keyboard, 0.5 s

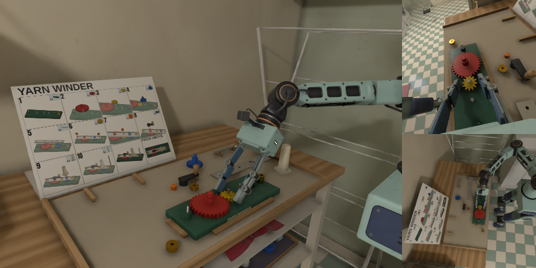R 90 362 612, -48 76 -43, -67 0 74, 52. Base. Camera 416, 2 34 94, 100 -4 0

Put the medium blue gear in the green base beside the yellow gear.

> a2 r36 w12 e3 l1 x3
